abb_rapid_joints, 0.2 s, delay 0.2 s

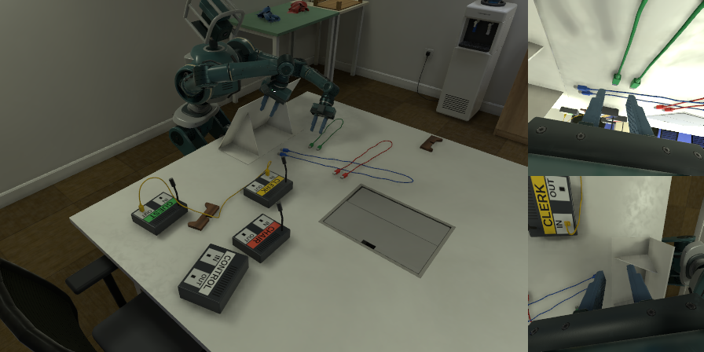R joints 128 38 -118 69 -53 116 -62, 460 -300 283, -35 0 -94, -94 0 35, 35. L joints 78 22 -79 64 115 -65 118, 572 5 66, -4 -70 -72, 100 -7 1, 34. Torso joints 255. Base. Camera 1061 -1541 983, -36 72 -60, 90 44 0
T_ROB_R: MoveAbsJ [127.8,38.5,-118.4,68.7,-52.8,116.3,-62.4], vmax, fine, tool0;
T_ROB_R: g_MoveTo 34.8;
T_ROB_L: MoveAbsJ [77.5,22.4,-79.4,63.6,115.0,-65.2,117.6], vmax, fine, tool0;
T_ROB_L: g_MoveTo 33.7;
Set_torso [254.6];
Set_base [0.0,0.0,0.0];

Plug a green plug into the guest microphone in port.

T_ROB_R: MoveAbsJ [127.7,38.5,-118.4,68.7,-52.8,116.2,-62.4], vmax, fine, tool0;
T_ROB_L: MoveAbsJ [76.3,19.6,-81.6,61.7,115.2,-62.2,116.7], vmax, fine, tool0;
Set_base [-0.1,0.0,0.0];
